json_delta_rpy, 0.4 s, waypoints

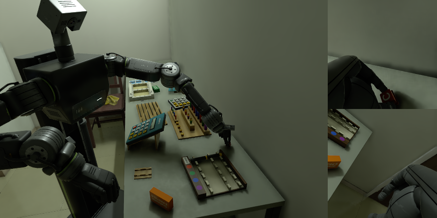R 472 -317 212, 0 0 -100, 91 42 0, 14, tips 13 21 105, 13 58 106, 6 36 62, -8 33 55, -18 33 50. L 660 287 24, 25 -1 -97, -5 -100 0, 7, tips 12 -25 104, 13 -53 105, 6 -36 58, -8 -34 52, -18 -33 47. Base. Camera 791 -566 640, -43 78 -45, 89 45 -7

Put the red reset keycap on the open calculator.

{"right": {"position": {"x": -0.4, "y": 0.5, "z": 0.4}, "rotation": {"roll": -0.1, "pitch": 0.0, "yaw": 0.0}, "thumb": {"thumb_x": -0.1, "thumb_y": 0.2, "thumb_z": 0.0}, "index": {"index_x": -0.2, "index_y": 0.3, "index_z": 0.0}, "middle": {"middle_x": 0.0, "middle_y": 0.1, "middle_z": 0.2}, "ring": {"ring_x": 0.0, "ring_y": 0.2, "ring_z": -0.5}, "little": {"little_x": 0.2, "little_y": 0.0, "little_z": 0.2}}, "left": {"position": {"x": -27.2, "y": 2.9, "z": 30.2}, "rotation": {"roll": 0.2, "pitch": 2.7, "yaw": -18.2}, "grip": 0.00, "thumb": {"thumb_x": 0.2, "thumb_y": -6.0, "thumb_z": -1.2}, "index": {"index_x": 0.7, "index_y": 5.8, "index_z": -1.3}, "middle": {"middle_x": 0.0, "middle_y": -0.4, "middle_z": -1.6}, "ring": {"ring_x": -0.2, "ring_y": -1.0, "ring_z": -2.3}, "little": {"little_x": 0.0, "little_y": -0.5, "little_z": -1.2}}, "base": {"forward": -0.1, "left": 0.1, "turn_left": 0.0}}
